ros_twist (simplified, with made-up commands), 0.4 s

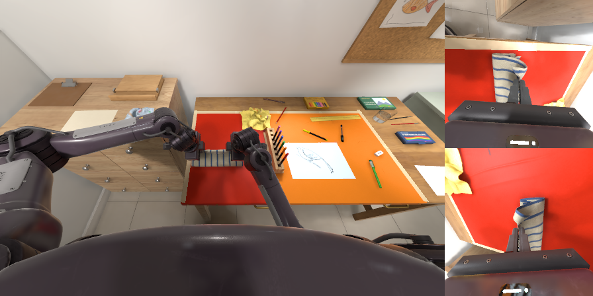R 494 -45 836, 38 15 -91, -92 0 -39, 2. L 497 104 835, 37 -14 -92, 93 1 38, 2. Base. Head 0 56. Camera 126 1 1409, 56 0 -83, 0 -100 0

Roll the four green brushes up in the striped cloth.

right_twist: {linear: {x: -0.070, y: 0.004, z: 0.021}, angular: {x: 0.00, y: -0.02, z: 0.00}}
right_gripper: {position: 0.003}
left_twist: {linear: {x: -0.070, y: 0.002, z: 0.022}, angular: {x: -0.01, y: -0.06, z: 0.00}}
left_gripper: {position: 0.003}
cmd_vel: {linear: {x: 0.000, y: 0.000}, angular: {z: 0.000}}
head: {pan: 0.00, tilt: 0.00}
